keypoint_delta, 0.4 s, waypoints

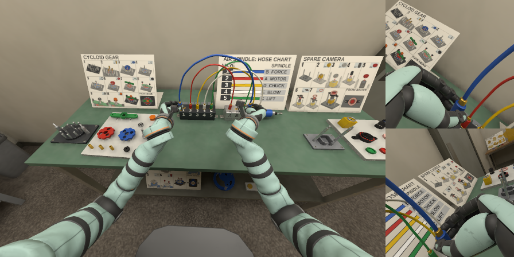R 238 333 427, -3 26 97, 100 -1 3, 10, tips 12 26 104, 17 49 105, 3 49 105. L -61 336 441, 64 28 71, 74 0 -67, 10, tips 14 -25 105, 18 -48 106, 3 -48 105. Base. Camera 515, 0 74 67, 100 1 0

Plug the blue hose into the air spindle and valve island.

R502512572507527492487529491t502517494i500490496m501492496 L500515573492519498507522484t502479492i499513495m501506497 B500500500
